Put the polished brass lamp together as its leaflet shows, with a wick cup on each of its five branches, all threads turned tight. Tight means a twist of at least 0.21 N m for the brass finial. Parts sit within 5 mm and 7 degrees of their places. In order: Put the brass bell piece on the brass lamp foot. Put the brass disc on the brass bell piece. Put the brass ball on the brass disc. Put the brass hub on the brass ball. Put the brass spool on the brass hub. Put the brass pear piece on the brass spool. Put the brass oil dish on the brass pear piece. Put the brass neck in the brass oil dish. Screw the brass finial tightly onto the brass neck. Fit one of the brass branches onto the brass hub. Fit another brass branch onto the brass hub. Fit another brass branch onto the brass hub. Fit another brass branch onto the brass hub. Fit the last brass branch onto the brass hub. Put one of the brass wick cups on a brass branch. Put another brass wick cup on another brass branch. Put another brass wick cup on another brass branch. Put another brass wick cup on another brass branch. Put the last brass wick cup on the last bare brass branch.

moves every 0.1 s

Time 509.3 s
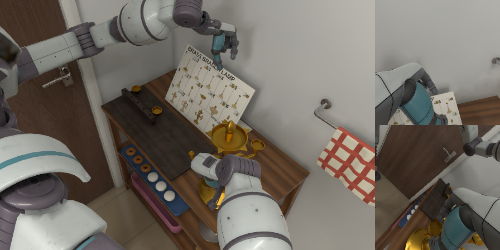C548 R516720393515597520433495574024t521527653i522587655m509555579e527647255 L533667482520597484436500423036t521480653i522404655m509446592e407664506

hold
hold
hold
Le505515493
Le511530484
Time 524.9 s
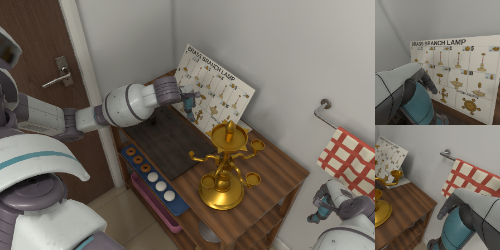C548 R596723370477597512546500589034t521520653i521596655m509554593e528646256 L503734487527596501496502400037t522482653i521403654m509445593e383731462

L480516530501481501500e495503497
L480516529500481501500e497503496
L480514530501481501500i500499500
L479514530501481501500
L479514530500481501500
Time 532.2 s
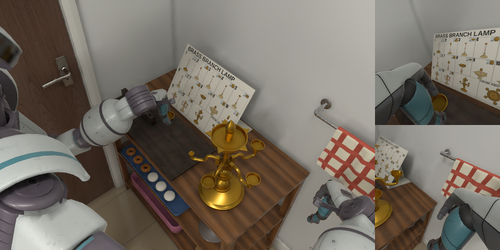C548 R596724370477597512546500589034t521520653i521596655m509554593e528646256 L480733478527596505503505400025t521473653i522412654m509444578e369744439

L515483462499519499500e504499502
L516483461499519499500t503485498i502513498e507498502
L517482459499519499500e510498502
L517482458499519499500e513498501
L518482457499519500500e517497500
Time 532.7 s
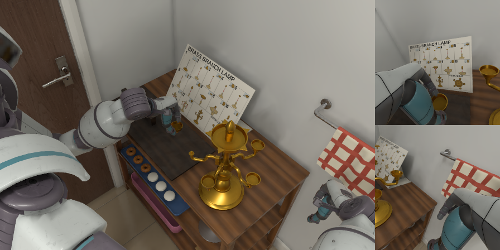C548 R596724370477597512546500589034t521520653i521596655m509554593e528646256 L489724455528596495468504405024t522472653i522412655m509444578e373743440

L520482456499519500500e520495503
L521481455499519499500e522490518
L521483455499518499500e523485529
L519487462499514500500e523484527
L517491470499511500500e520489513
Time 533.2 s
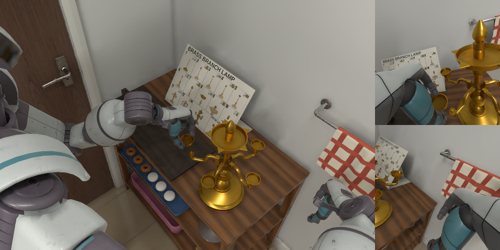C548 R597723370477597512546500589034t521520653i521596655m509554593e528645256 L499716433525596488442505419024t522472653i522411655m509444578e385737449

L512499480498508500500t501487497i502515497e510497502
L507506489e501501498
L503505496499501499500e497501499
Le498501499
hold
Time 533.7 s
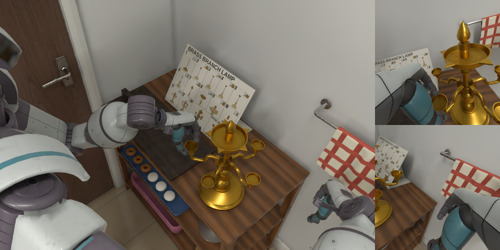C548 R596724370477597512546500589034t521520653i521596655m509554593e528646256 L502717428525596485437504422025t522473653i522412655m509444578e387737449

hold
hold
hold
L500501500501500501500
L501502500502500502500e505494510
L502502501502500502500e505492513
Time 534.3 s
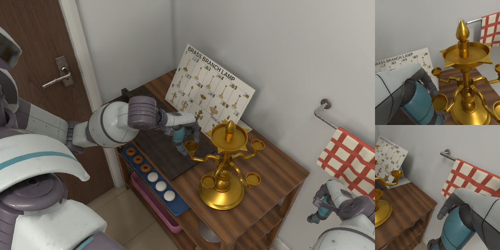C548 R596723370477597512546500589034t521520653i521596655m509554593e528646256 L502718428523596487437505422025t522473653i522412655m509444578e388736451

L501502501
L500503500500501501500
L500503500
L500503500
L500504500
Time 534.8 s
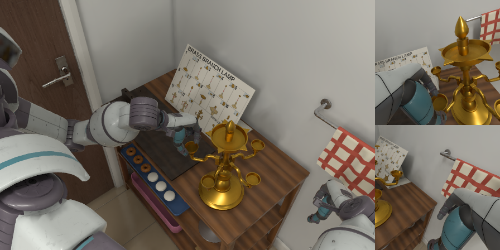C548 R596723370477597512546500589034t521520653i521596655m509554593e528646256 L502719428522597487437504423025t522473653i522412655m509444578e387735452

L500505500
L500504500
hold
hold
L500501500
Lt500490498i501511498
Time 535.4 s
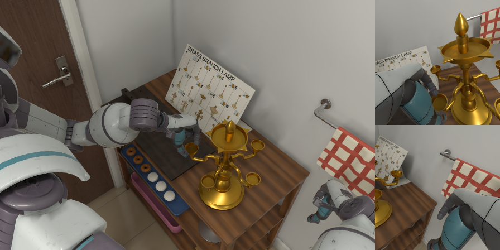C548 R596723370477597512546500589034t521520653i521596655m509554593e528646256 L502721428522597487437504423025t522473653i522412655m509444578e386735452

L500501500t500497499i500504499
Lt500501500i500499500
hold
Li500499500
Lt500501500i500499500
Lt501503500i500497500
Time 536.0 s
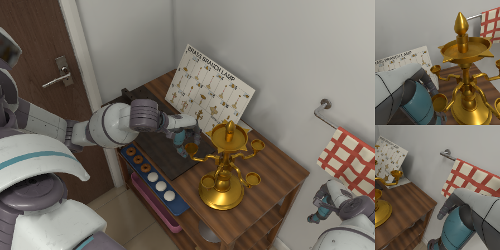C548 R596723370477597512546500589034t521520653i521596655m509554593e528646256 L502721428522597487437504423028t522475653i522410655m509444578e386736452

Lt500507500i499493500m500501504
Lt500505500i500495500m500502508
Lm500502509
L500499500m499500509
L498491501
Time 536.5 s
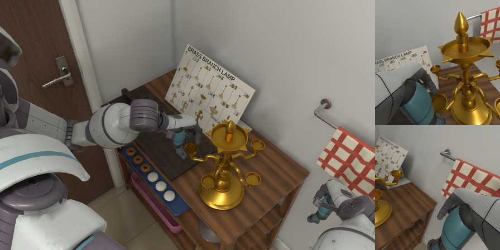C548 R596723370477597512546500589034t521520653i521596655m509554593e528646256 L502721428522597487437504423035t522480653i522404655m509446589e386735452

L497483503m500500504
L498480508500499500500t499499500i499500500m500500502
L501482515499497500500
L505486529499495500500e509491512
L510490542500494501500e506489516
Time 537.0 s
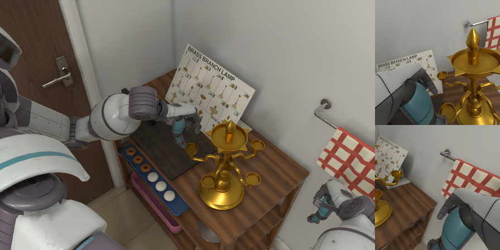C548 R596723370477597512546500589034t521520653i521596655m509554593e528646256 L502712435523596487440504420035t521480653i521404655m508446593e390733455

L512493550500492501500e505489516
L512492551499491500500e506489515
L511493550499490500500e507490515
L512490550500490500500e509488514
L512488550500490500500e511486514
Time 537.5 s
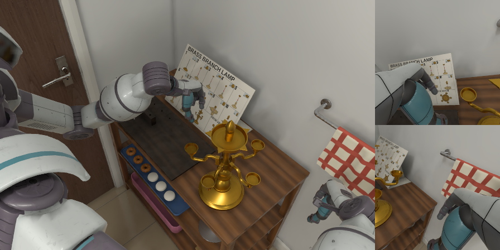C548 R596724370477597512546500589034t521520653i521596655m509554593e528646256 L508708462524597489454501411035t521480653i521404655m508446593e394727463

L511487550500490500500e512485514
L511487550500490500500e512485514
L511487549500490500500e512484514
L511487548500491500500
L510489545500493500500
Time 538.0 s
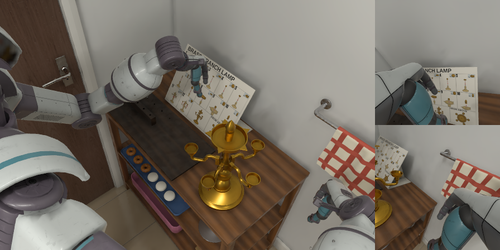C548 R596723370477597512546500589034t521520653i521596655m509554593e528645256 L514701489525597492470499405035t521480653i521404655m508446593e401718471

L508491536501494500500
L506493526501496499500
L503497513501498499500
L501498504
hold
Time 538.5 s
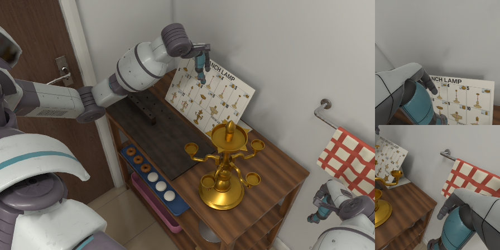C548 R596724370477597512546500589034t521520653i521596655m509554593e528645256 L516698501525596493476500403035t521480653i521404655m508446593e404714474

hold
L500501500
hold
hold
hold
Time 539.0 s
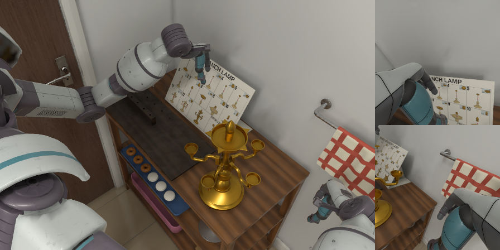C548 R596723370477597512546500589034t521520653i521596655m509554593e528645256 L516698501526596494476500403035t521480653i521404655m508446593e404714474

hold
hold
hold
hold
hold
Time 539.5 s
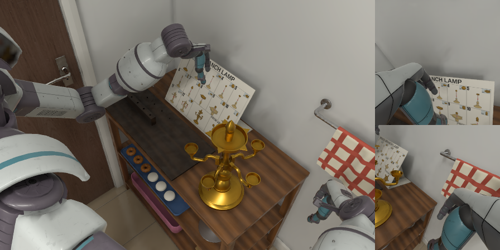C548 R596723370477597512546500589034t521520653i521596655m509554593e528645256 L516698501526596494476500403035t521480653i521404655m508446593e404714474

done
